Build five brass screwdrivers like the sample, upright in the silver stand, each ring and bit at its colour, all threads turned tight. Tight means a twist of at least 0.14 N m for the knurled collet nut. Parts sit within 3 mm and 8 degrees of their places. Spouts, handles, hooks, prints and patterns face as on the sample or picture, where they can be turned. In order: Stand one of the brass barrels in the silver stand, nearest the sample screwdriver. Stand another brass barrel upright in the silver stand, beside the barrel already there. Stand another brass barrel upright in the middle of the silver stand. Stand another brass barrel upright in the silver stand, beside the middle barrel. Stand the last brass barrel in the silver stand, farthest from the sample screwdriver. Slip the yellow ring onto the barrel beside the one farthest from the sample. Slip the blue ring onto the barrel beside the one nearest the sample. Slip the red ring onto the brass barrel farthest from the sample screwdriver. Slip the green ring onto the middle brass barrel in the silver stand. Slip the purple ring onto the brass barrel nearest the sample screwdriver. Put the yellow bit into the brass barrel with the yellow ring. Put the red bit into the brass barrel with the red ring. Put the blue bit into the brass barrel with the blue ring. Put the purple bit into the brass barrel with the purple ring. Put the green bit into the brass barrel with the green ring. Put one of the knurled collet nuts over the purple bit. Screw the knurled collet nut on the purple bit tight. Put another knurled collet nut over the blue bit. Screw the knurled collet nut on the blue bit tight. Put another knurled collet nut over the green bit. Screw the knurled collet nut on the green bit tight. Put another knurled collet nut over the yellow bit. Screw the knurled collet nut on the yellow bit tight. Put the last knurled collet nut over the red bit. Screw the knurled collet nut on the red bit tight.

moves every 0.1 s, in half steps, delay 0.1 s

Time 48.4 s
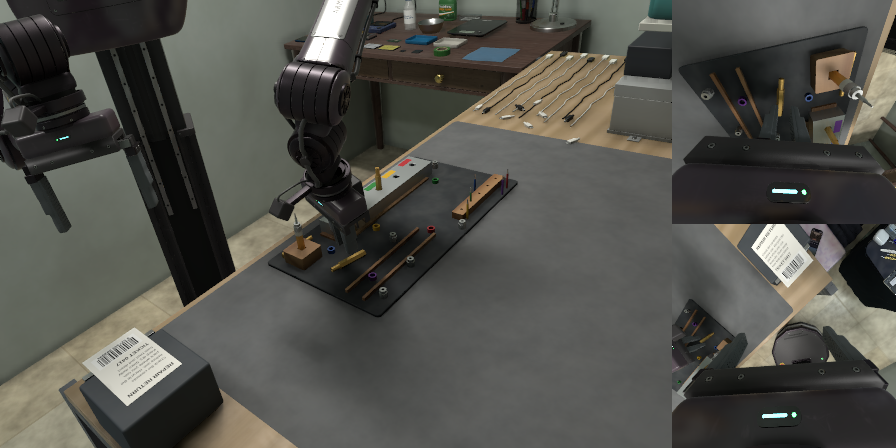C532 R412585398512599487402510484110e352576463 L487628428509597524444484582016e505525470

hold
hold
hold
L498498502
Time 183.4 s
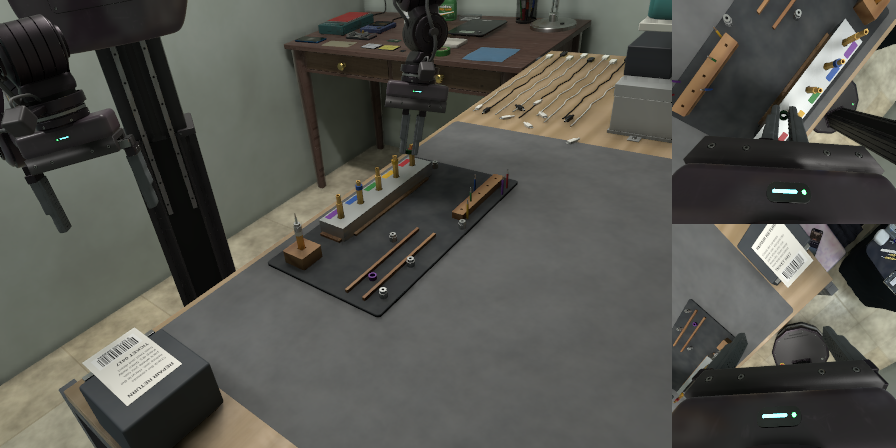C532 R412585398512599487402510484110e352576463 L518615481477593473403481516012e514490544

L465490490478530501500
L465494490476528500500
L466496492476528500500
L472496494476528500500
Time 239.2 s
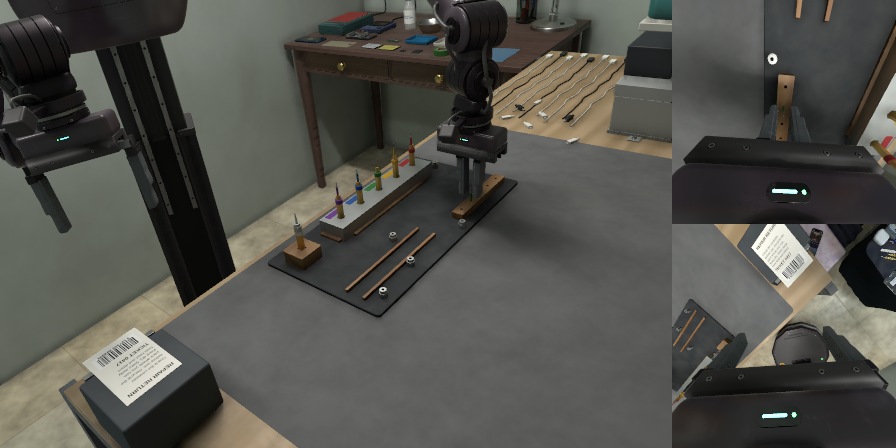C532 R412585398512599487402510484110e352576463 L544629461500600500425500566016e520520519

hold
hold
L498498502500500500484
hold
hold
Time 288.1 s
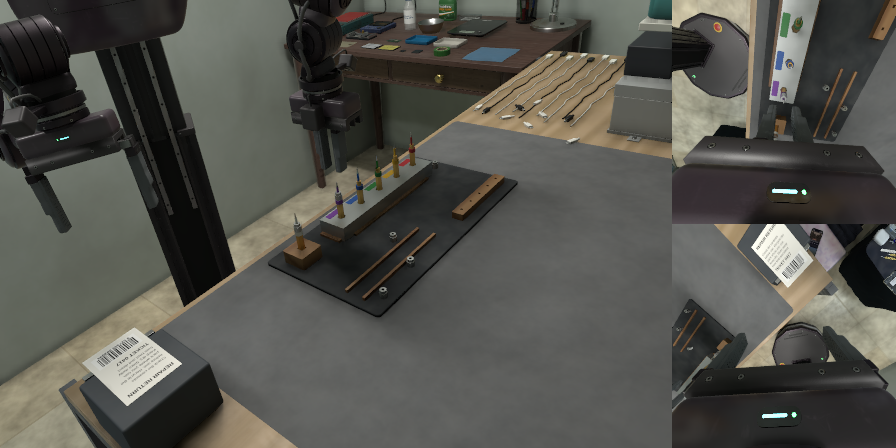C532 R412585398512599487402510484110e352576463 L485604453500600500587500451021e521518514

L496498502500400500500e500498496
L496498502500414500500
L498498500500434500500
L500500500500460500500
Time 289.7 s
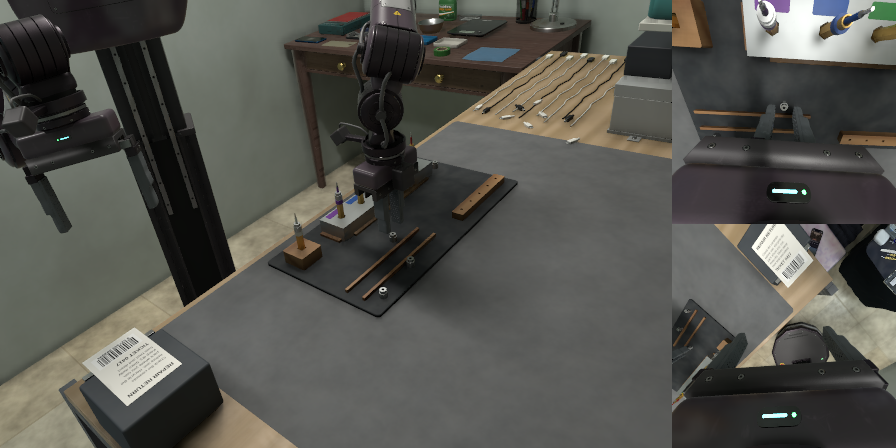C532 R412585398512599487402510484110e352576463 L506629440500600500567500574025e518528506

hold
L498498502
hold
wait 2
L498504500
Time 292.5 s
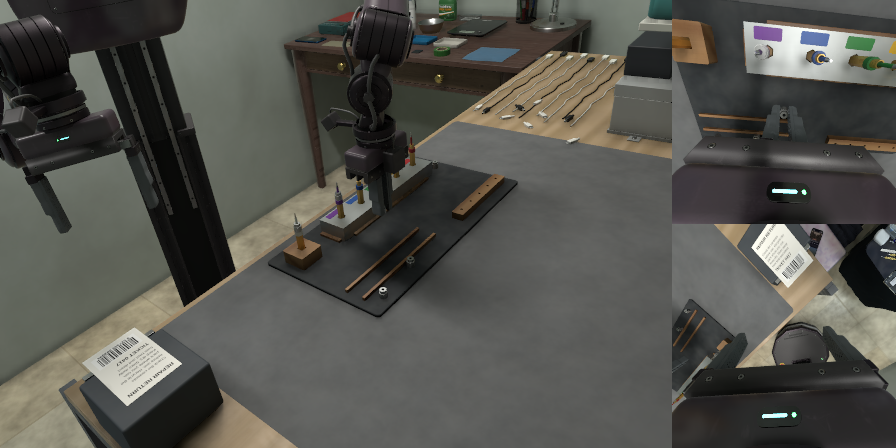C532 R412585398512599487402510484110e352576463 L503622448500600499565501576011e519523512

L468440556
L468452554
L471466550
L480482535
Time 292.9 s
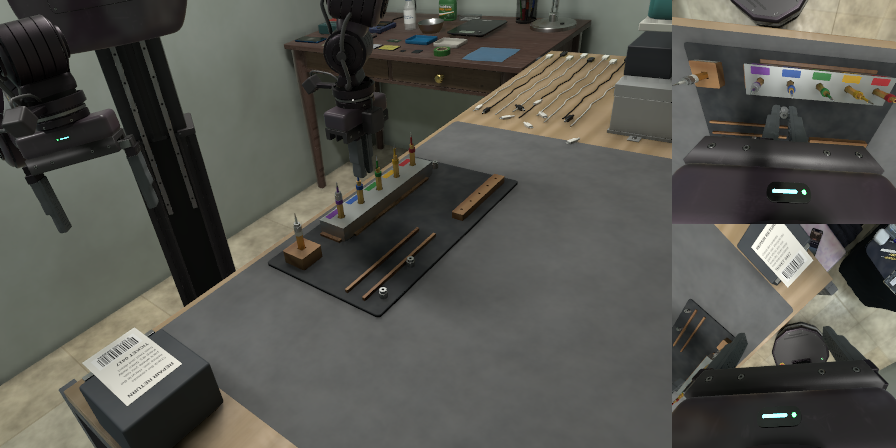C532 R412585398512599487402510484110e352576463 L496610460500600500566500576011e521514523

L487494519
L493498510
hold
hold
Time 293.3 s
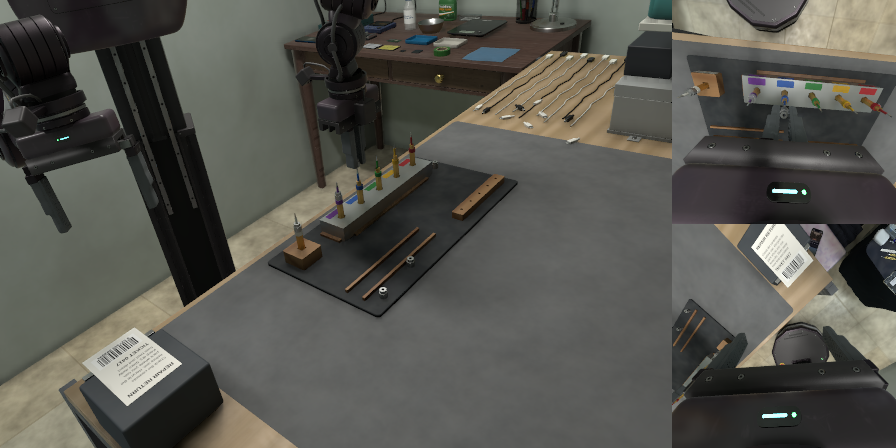C532 R412585398512599487402510484110e352576463 L494609464500600500565500576011e520511526

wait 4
L498500502
L498502502
L498504504
L496506504
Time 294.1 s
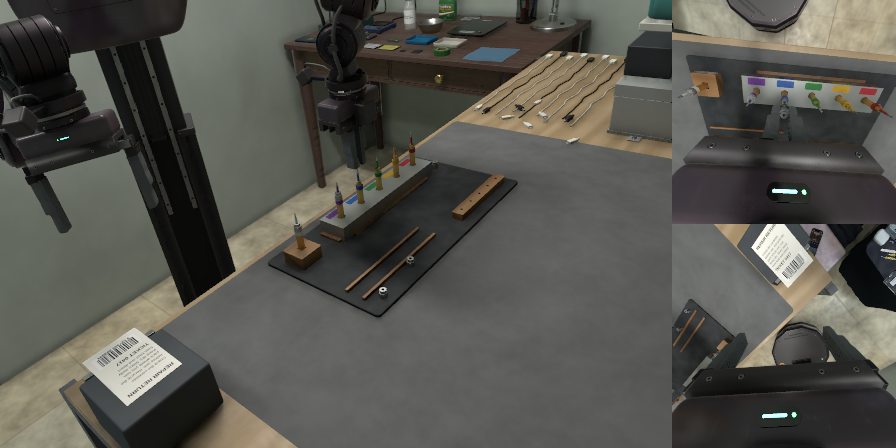C532 R412585398512599487402510484110e352576463 L494609464500600500565500576011e520511526

L498508502
L498510502
L498510502
L498508502
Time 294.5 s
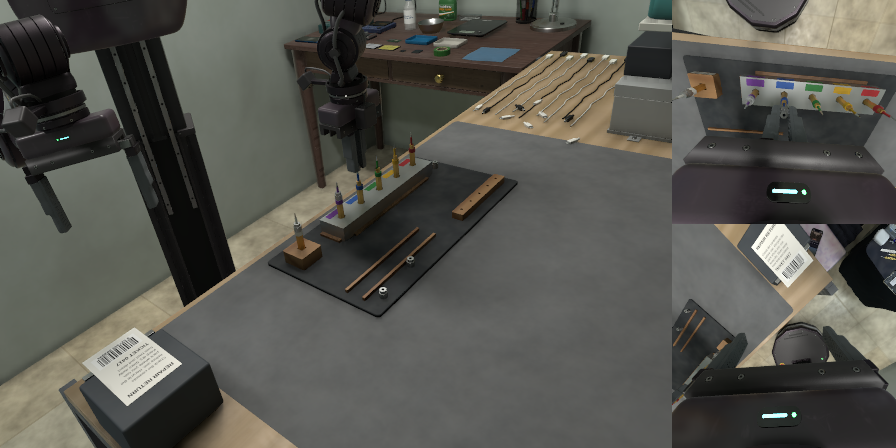C532 R412585398512599487402510484110e352576463 L494611464500600500565500576011e520512526

L498508500
L498508500502500502500
L498508500506500506500
L498506500509500513500
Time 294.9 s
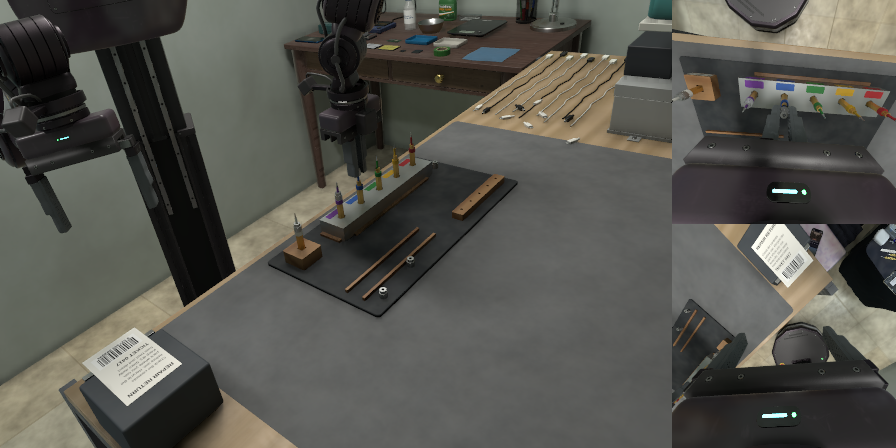C532 R412585398512599487402510484110e352576463 L494613464499600501566500576011e520513525

L500506500511500515500
L500506500513500513500
L498506500509500509500
L498506502504500504500
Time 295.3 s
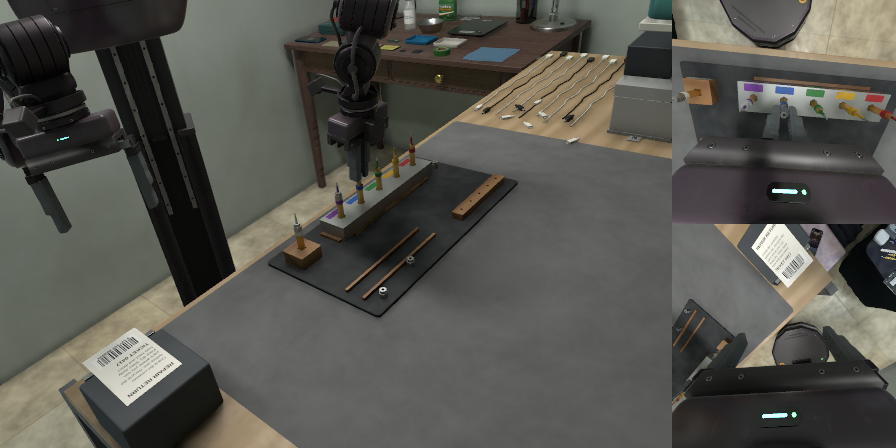C532 R412585398512599487402510484110e352576463 L494615464489599509566500576011e520516521

L496506504498500498500
L494504506493500490500
L494500506487500485500
L494498504485500485500
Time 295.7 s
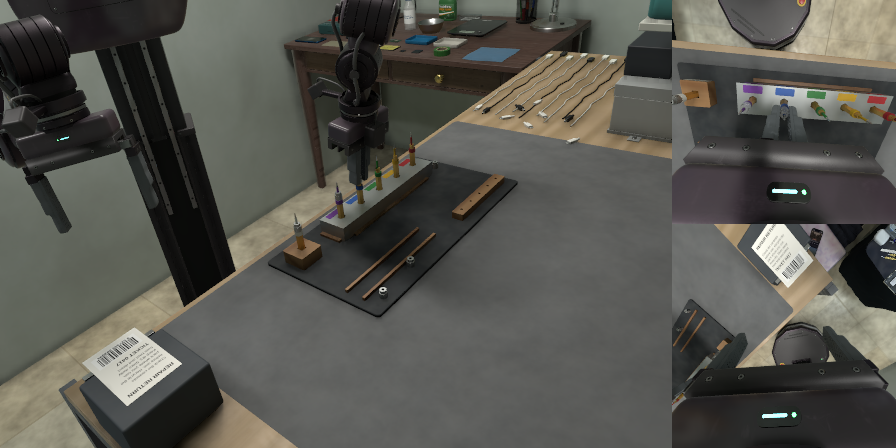C532 R412585398512599487402510484110e352576463 L494617464491599509566500576011e520517521

L494500504489500487500
L498502502495500492500
L500504500498500498500
L500506500
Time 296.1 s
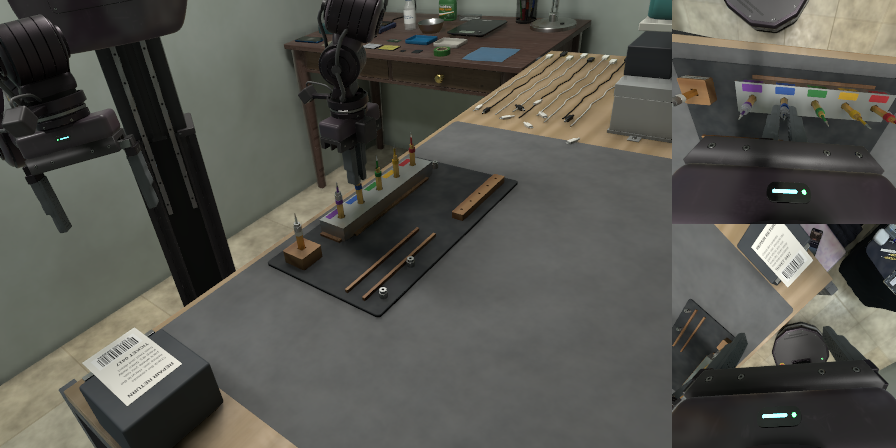C532 R412585398512599487402510484110e352576463 L494617464500600500566500576011e520515525

L500504500
L498502500
hold
hold
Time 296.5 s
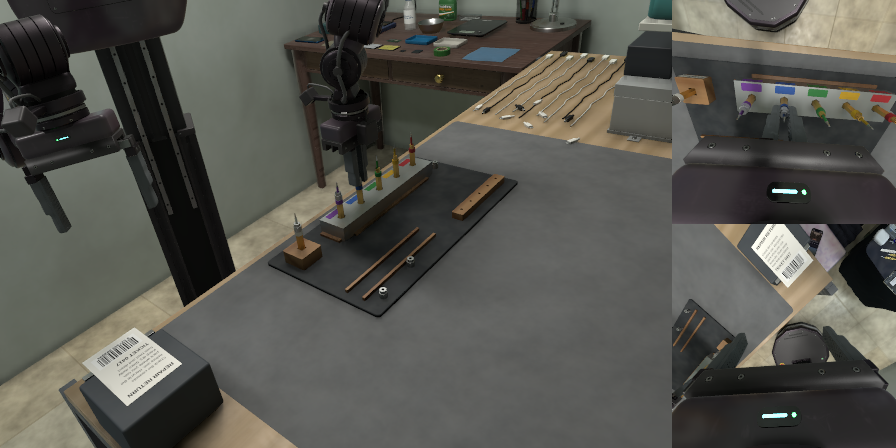C532 R412585398512599487402510484110e352576463 L494618464500600500565500576011e520515524

L498502500498528500500
L498502500498560500500
L498502502500582500500
L498502502500596498500
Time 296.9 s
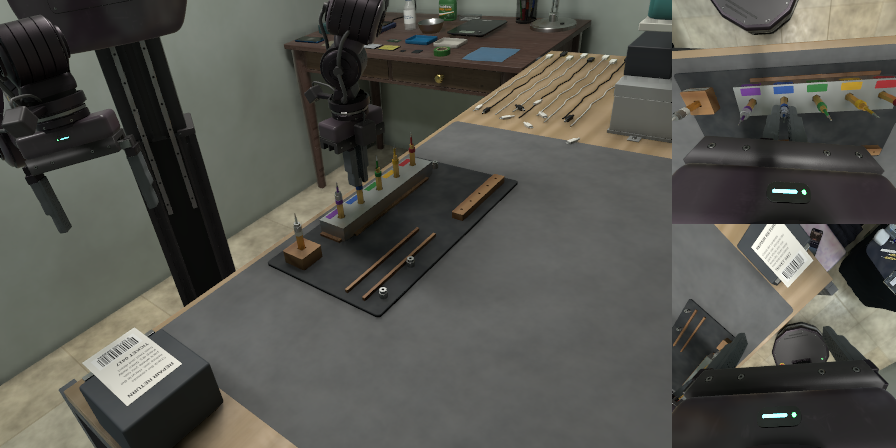C532 R412585398512599487402510484110e352576463 L494618464500600500580500560011e520515525

L498502502500602498500
L498502502500602500500
L498502502500604500500
L498502502500604500500
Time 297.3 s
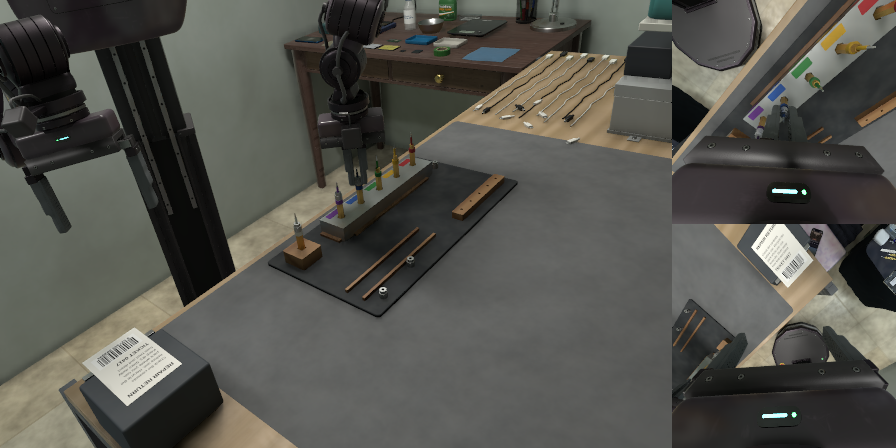C532 R412585398512599487402510484110e352576463 L494618464500600500599500489011e520515525

L498502502500602500500
L498502502500602500500
L498502502500604498500e502496494
L498502502500604498500
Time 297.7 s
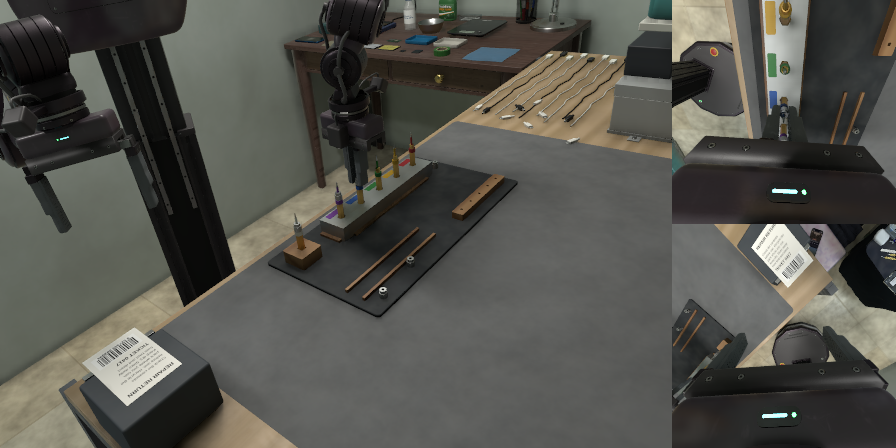C532 R412585398512599487402510484110e352576463 L494618464500600500563500422011e520515525

L498502500500602500500
L498502500500602500500
L498502502500604500500
L498500502500604500500
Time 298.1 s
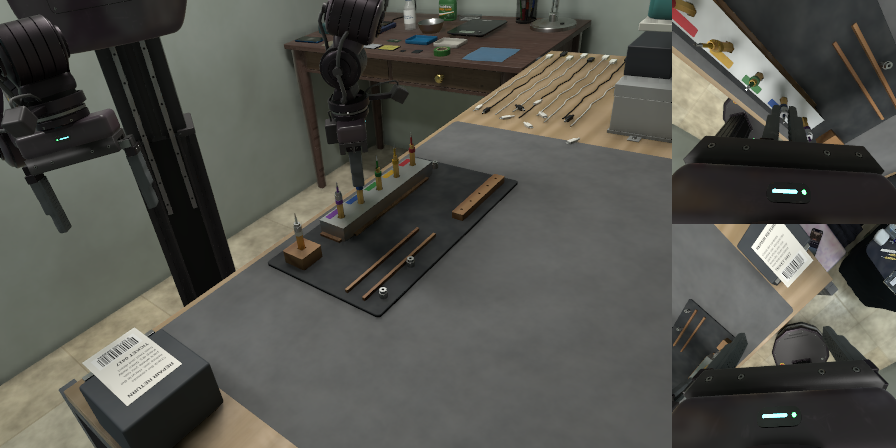C532 R412585398512599487402510484110e352576463 L494618464500600500491500400011e520514524

L498500502500604500500
L498500502500602500500
L498500502500602500500
L498500500500602500500
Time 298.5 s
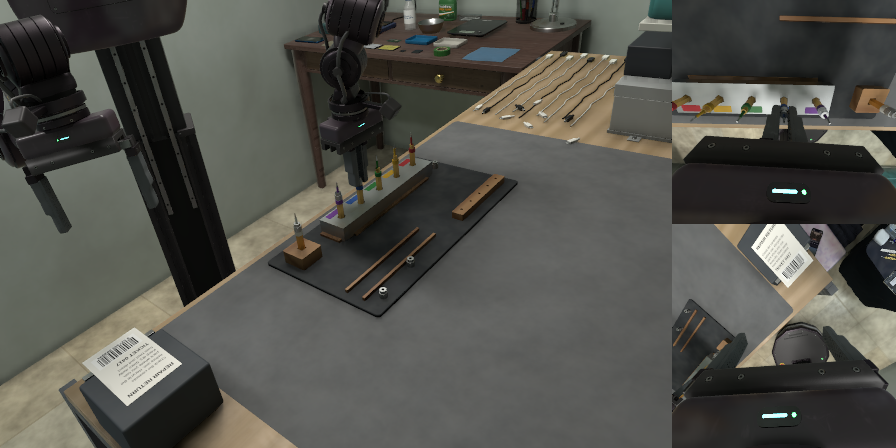C532 R412585398512599487402510484110e352576463 L494618464500600500423500436011e520514524

L498500500500604500500
L498500502500602500500
L498500502500602500500
L498500502500602500500
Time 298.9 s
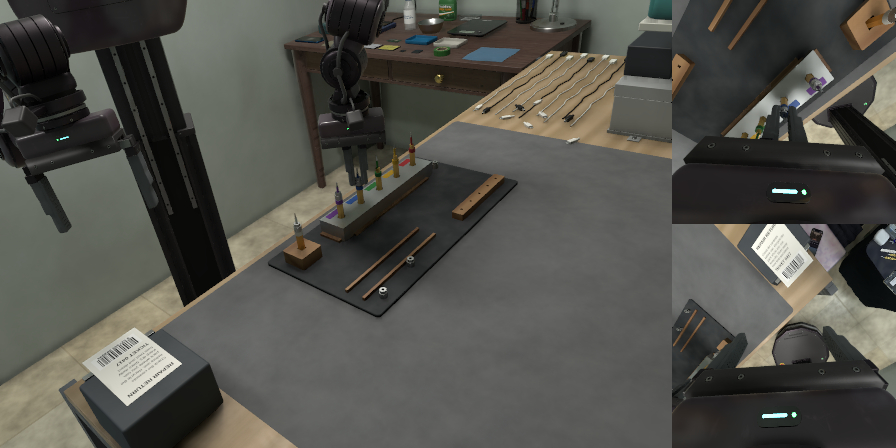C532 R412585398512599487402510484110e352576463 L494618464500600500400500509011e520514524

L498500502500602500500
L498500500500602500500e502496494
L498500500500602500500
L498500500500598500500
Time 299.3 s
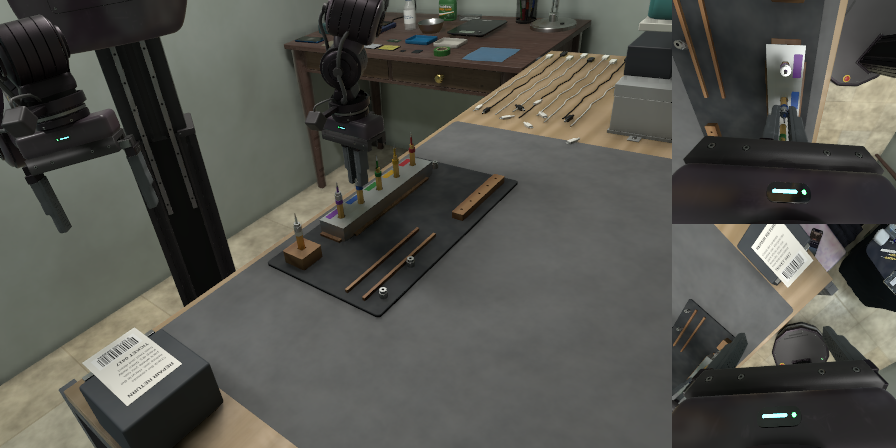C532 R412585398512599487402510484110e352576463 L494618464500600500435500576011e521513523

L498500502498584500500
L498500502498564500500
L496500500500536500500
hold
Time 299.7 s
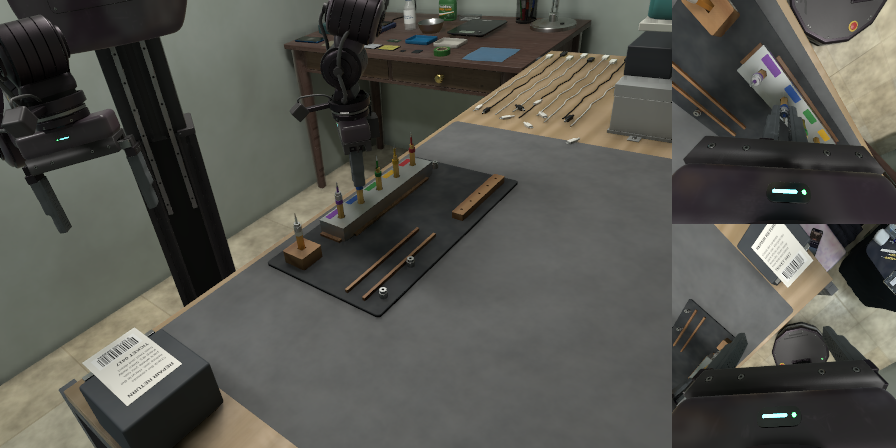C532 R412585398512599487402510484110e352576463 L494618464500600499493501600011e521513524

hold
L498500500500500500510
L498498500500494500500
L498498500500464500500
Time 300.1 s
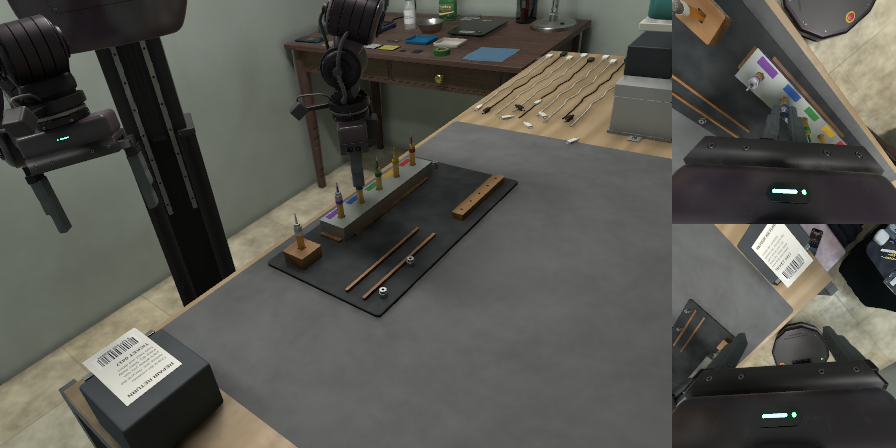C532 R412585398512599487402510484110e352576463 L494618464500600500499500600011e521513523

L498498500498430500500
L498498502498408500500
L498498502500398500500
L496498502500394500500
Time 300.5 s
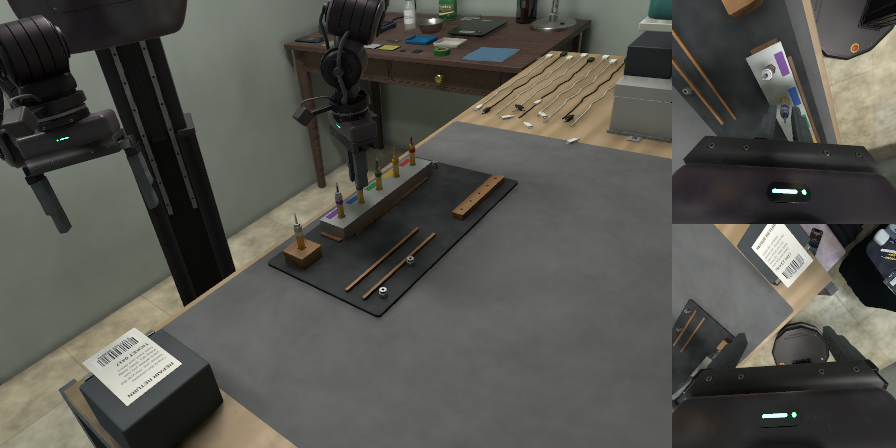C532 R412585398512599487402510484110e352576463 L494618464500600500454500589021e521513524

L496498500500392500500
L498498502500392500500
L498498502500392500500
L498498502500392500500
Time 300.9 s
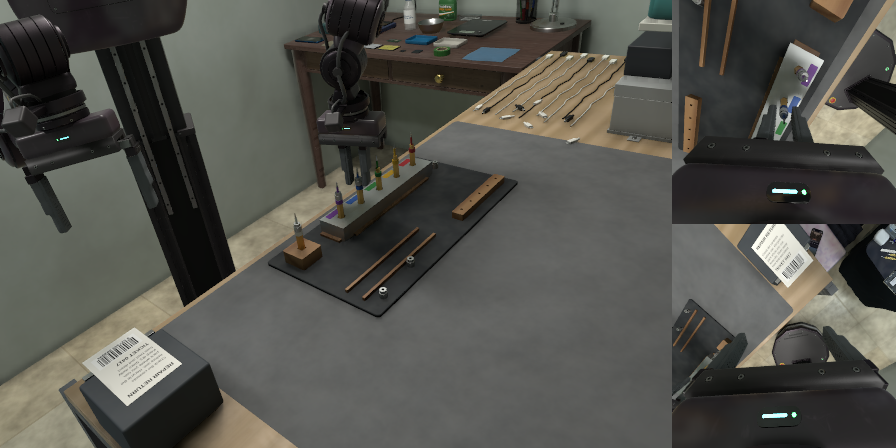C532 R412585398512599487402510484110e352576463 L494618464500600500404500527021e520514524

L498500500500392500500e501500492
L498498500500392500500
L498498500500392500500
L498498504500390500500
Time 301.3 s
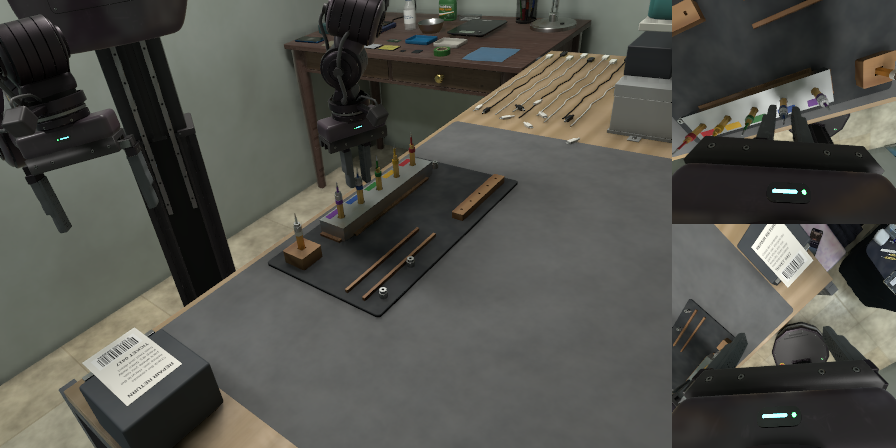C532 R412585398512599487402510484110e352576463 L494618464500600500421500439021e520514524

L498498502500390498500
L498498502500392500500
L498500502500392500500
L498498500500392500500
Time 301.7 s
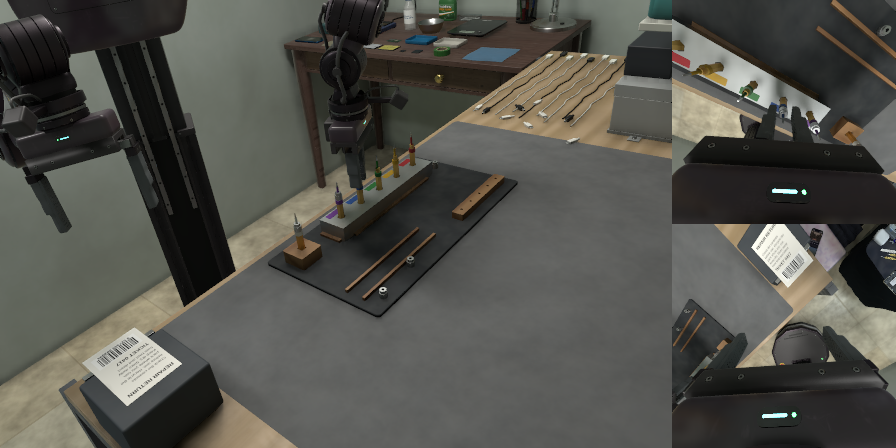C532 R412585398512599487402510484110e352576463 L494618464500600500482500402021e520514524

L498498502500392500500
L498498502500392500500
L498498502500392500500
L498500502500392500500
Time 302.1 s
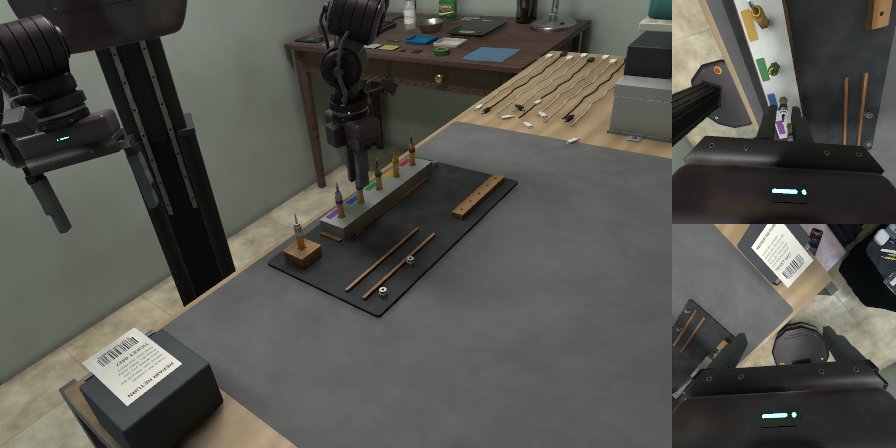C532 R412585398512599487402510484110e352576463 L494618464500600500560500420021e520515524

L498498500500392500500
L496498500500392500500e501500492
L498498500500392500500
L498498500500392500500
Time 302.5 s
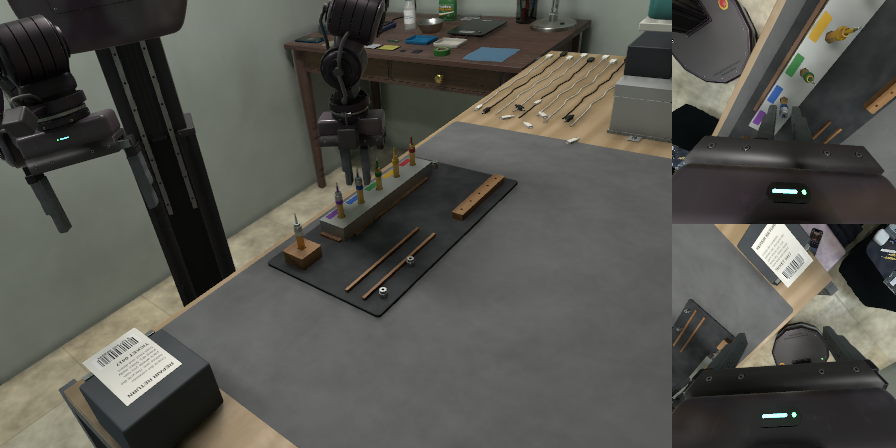C532 R412585398512599487402510484110e352576463 L494618464500600500599500490021e520515524

L498498502500394500489
L498498502500414500500
L498498502500438500500
L498498502500468500500
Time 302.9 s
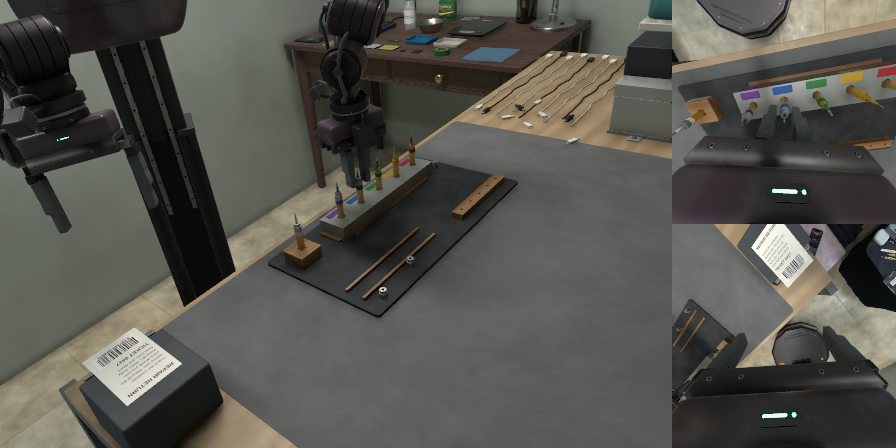C532 R412585398512599487402510484110e352576463 L494618464500600500579500561021e520515524

L498500502500490500500
hold
hold
hold
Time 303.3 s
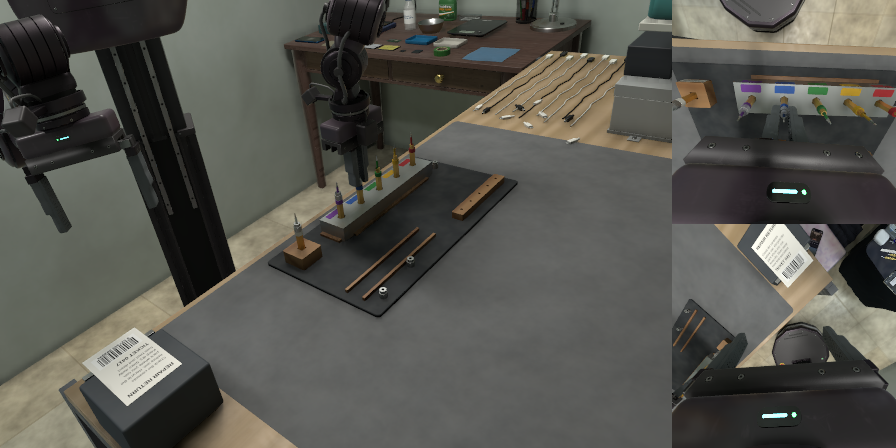C532 R412585398512599487402510484110e352576463 L494618464500600500569500572012e520515524

hold
L496498502500530498500
L496498502500564498500
L498500502500588500500
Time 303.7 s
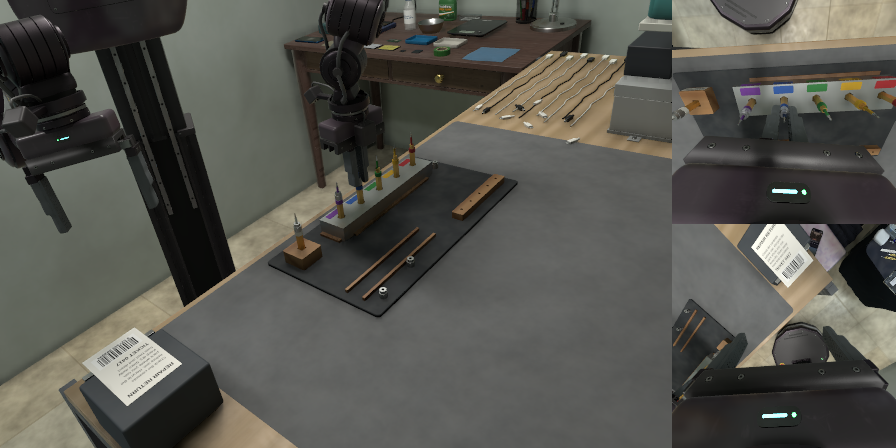C532 R412585398512599487402510484110e352576463 L494618464501600500580500560012e520515524

L498498502500600500500
L498498502500606500500
L498498500500608500500
L498498500500608500500
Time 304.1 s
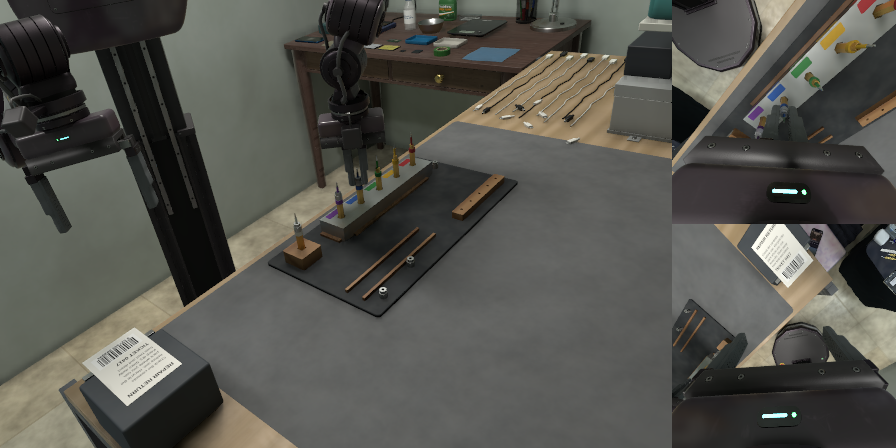C532 R412585398512599487402510484110e352576463 L494618464500600500599500488012e520515524

L498498502500608498500
L498498502500608498500
L498498500500608500500e502494494
L500498500500606500500
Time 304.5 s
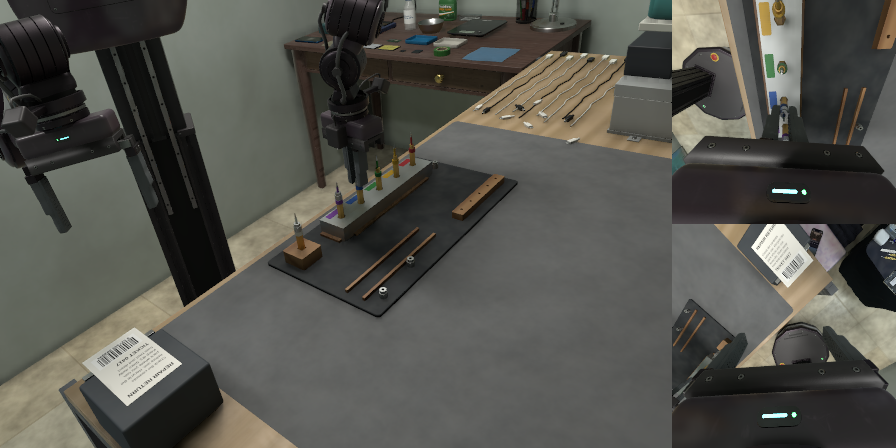C532 R412585398512599487402510484110e352576463 L494618464500600500558500419012e520515524

L500498500500606500500
L498498502500608500500
L498498502498608498500
L498498502498608498500
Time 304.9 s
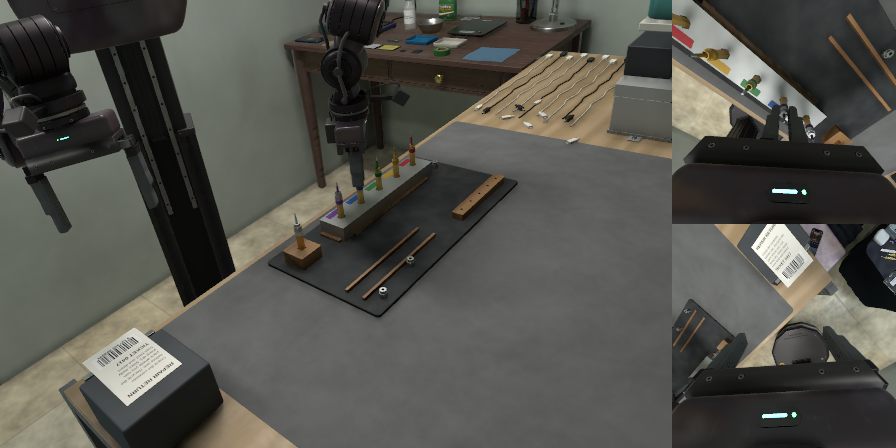C532 R412585398512599487402510484110e352576463 L494618464500600500480500402012e520514524

L498498502500608500500
L498498500500608500500
L498498500500608498500
L498498500500608498500
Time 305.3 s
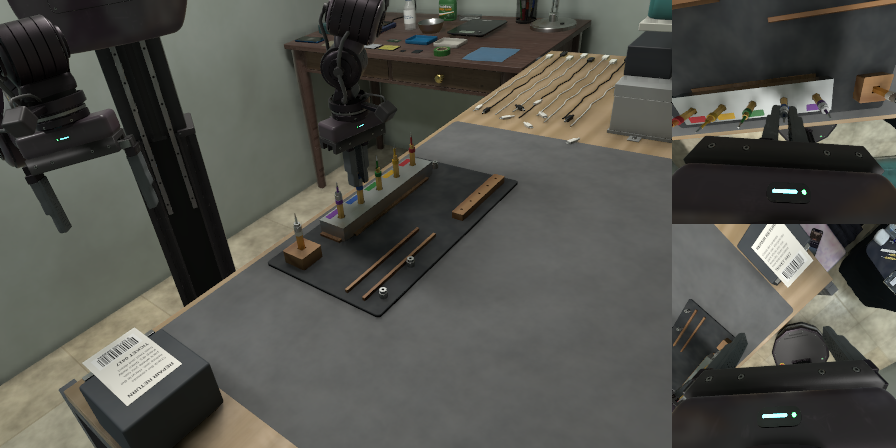C532 R412585398512599487402510484110e352576463 L494618464500600500414500448012e520514524

L498498500500608500500
L498498502500606500500
L498498502500606500500
L498498502500608500500
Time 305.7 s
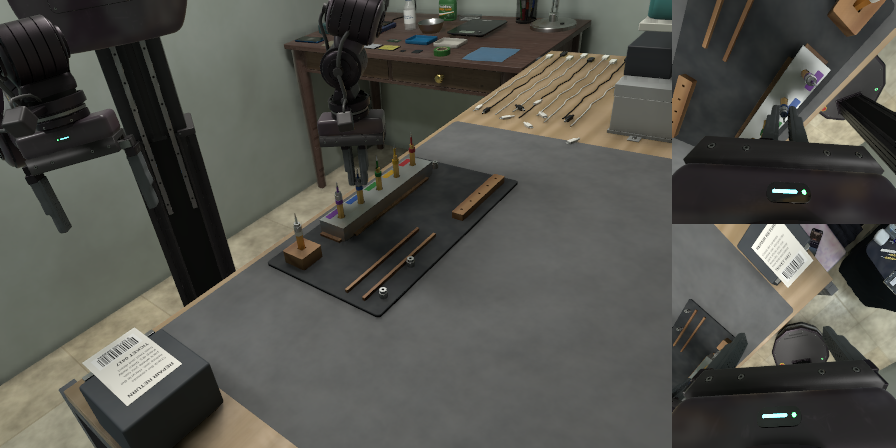C532 R412585398512599487402510484110e352576463 L494618464500600500404500527012e520514524

L498498502500608500500
L498498500500608498500e503496492
L498498500500606498500
L498498500500588500500
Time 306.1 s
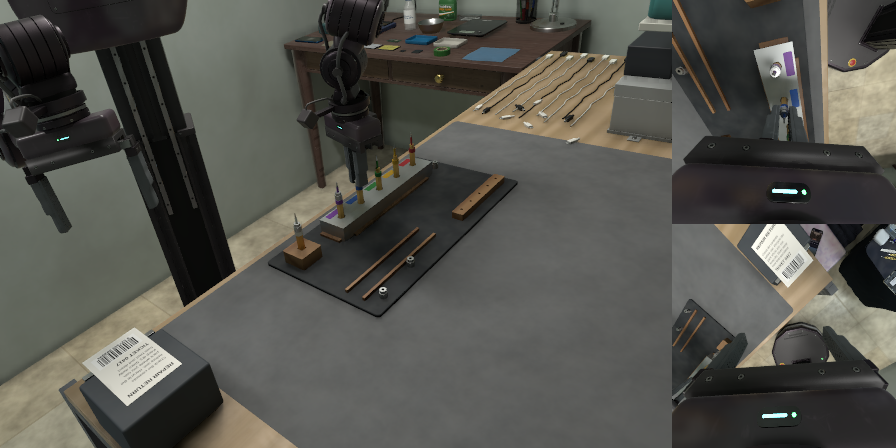C532 R412585398512599487402510484110e352576463 L494618464500600500455500589012e521513523

L498498502500568500509
L498498502500542500500
L496498500500518500500
L496498500500506500500
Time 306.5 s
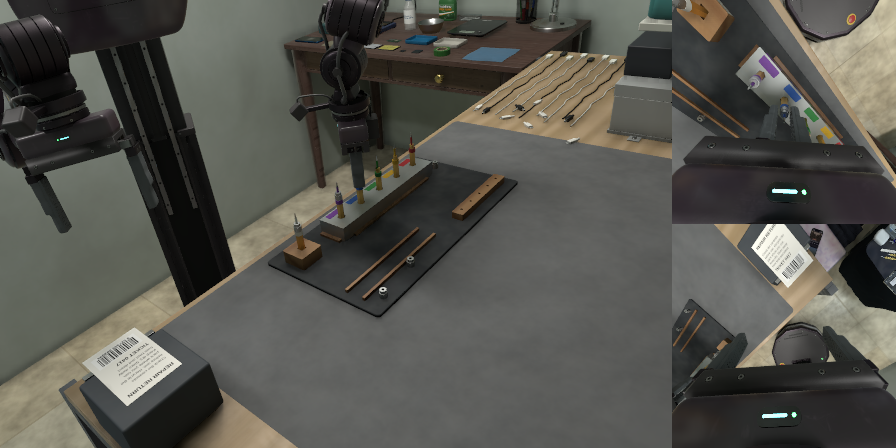C532 R412585398512599487402510484110e352576463 L494618464500600500497500600021e521513523

L498498502
hold
hold
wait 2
L498498500500466500500
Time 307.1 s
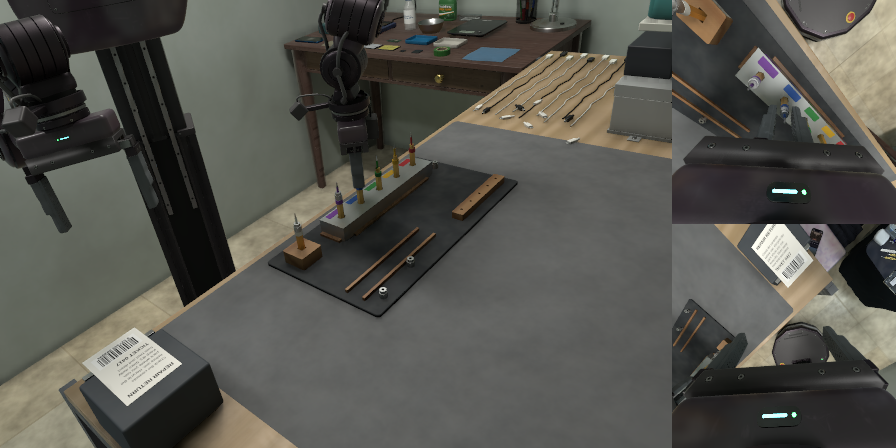C532 R412585398512599487402510484110e352576463 L494618464500600500498500600021e521513523

L498498500500428500500
L498498502500408500500
L498500502500398500500
L498498502498392500500
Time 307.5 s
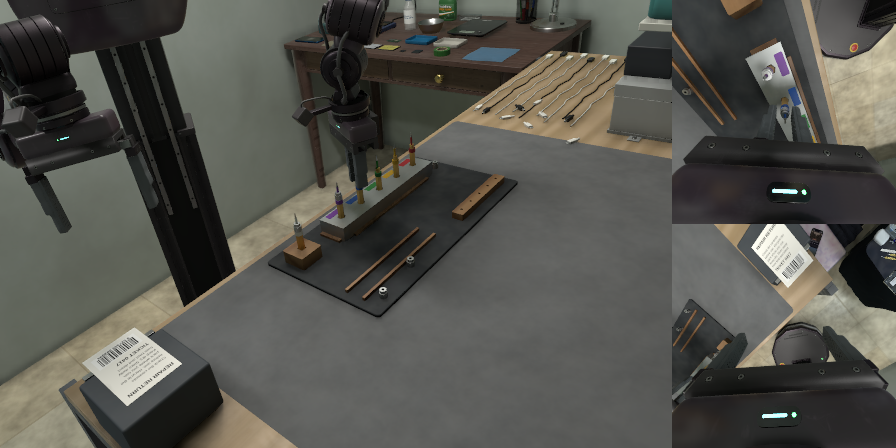C532 R412585398512599487402510484110e352576463 L494618464500600500455500589021e521513523

L496498502498392500500
L498498502500392500500
L498498500500392500500
L498498502500392500500
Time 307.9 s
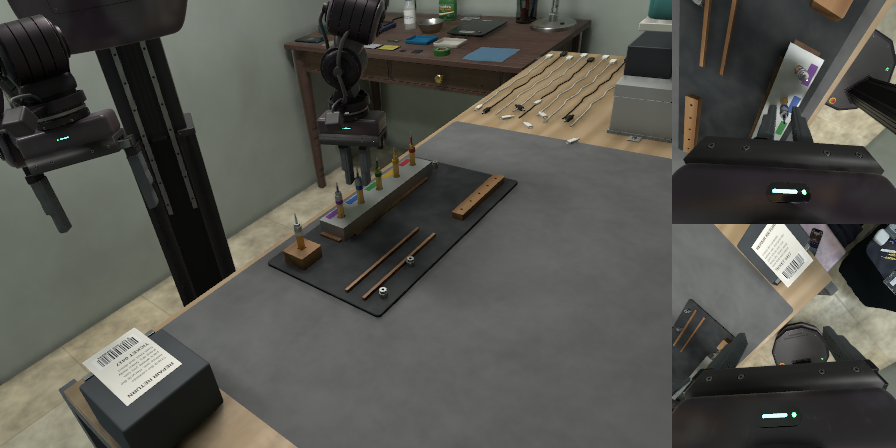C532 R412585398512599487402510484110e352576463 L494618464500600500404500527021e520514524

L498498502500392500500
L498500502500392500500
L498498500500392500500
L498498500500392500500e501498492
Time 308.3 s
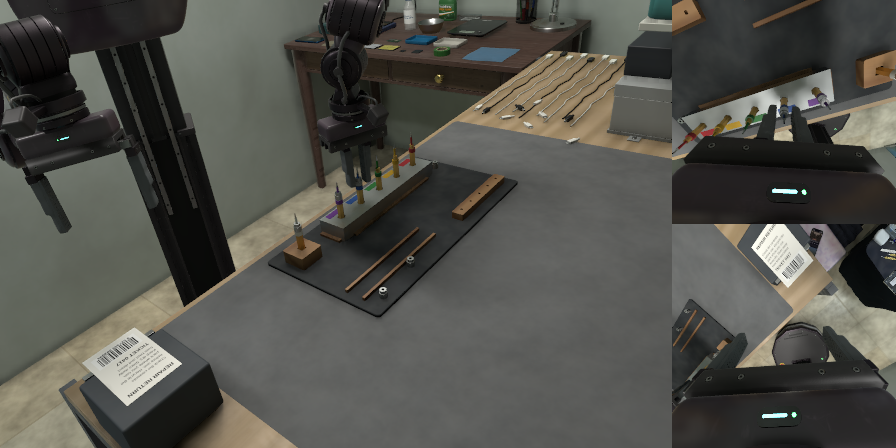C532 R412585398512599487402510484110e352576463 L494618464500600500415500448021e520514524

L496498502500392500500
L498498500500392500500
L498498502500390500500
L498498502500390500500
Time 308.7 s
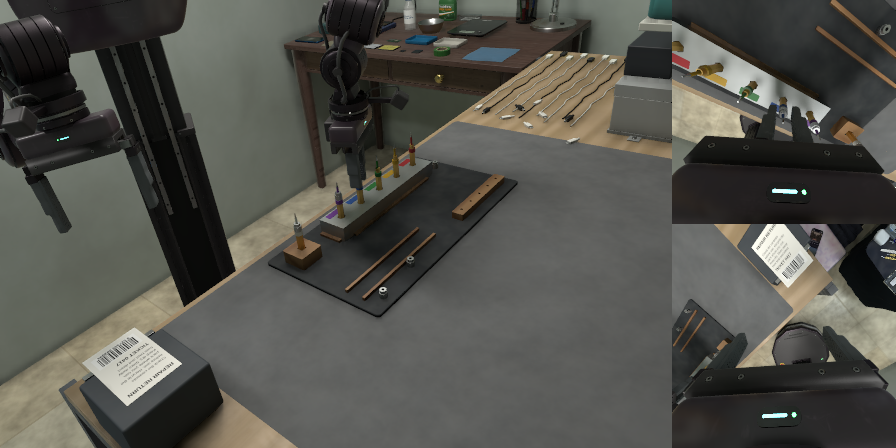C532 R412585398512599487402510484110e352576463 L494618464500600500481500402021e520514524

L498498504500392500500
L498498502500392500500
L498500502500392500500
L498498500500392500500
